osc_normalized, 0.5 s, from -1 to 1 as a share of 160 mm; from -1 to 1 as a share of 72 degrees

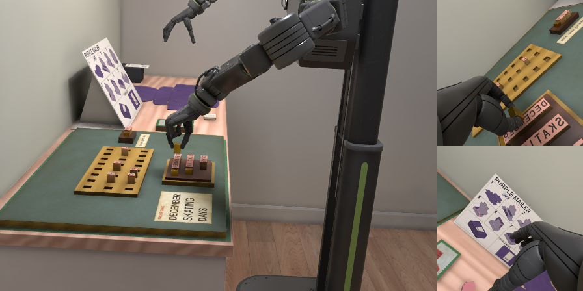R 475 -352 1100, 0 0 -100, 100 0 0, 81, tips 13 -10 103, 18 89 104, 3 90 105, -11 90 102, -24 88 86. L 437 248 897, 1 0 -100, -100 5 -1, 6, tips 13 -26 104, 13 -51 105, 6 -37 53, -8 -36 47, -18 -35 43. Base. Camera 359 1654 1343, -2 -95 -30, -100 0 6

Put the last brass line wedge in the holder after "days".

[-0.002, 0.002, 0.001, 0.000, 0.000, 0.000, -1.00, 0.000, 0.000, 0.000, 0.000, 0.000, 0.000, 0.000, 0.000, 0.000, 0.000, 0.000, 0.000, 0.000, 0.000, 0.000, -0.291, 0.075, -0.087, 0.002, 0.002, 0.014, 1.00, 0.000, 0.000, 0.000, 0.000, 0.000, 0.000, 0.000, 0.000, 0.000, 0.000, 0.000, 0.000, 0.000, 0.000, 0.000, 0.000, 0.000, 0.000]
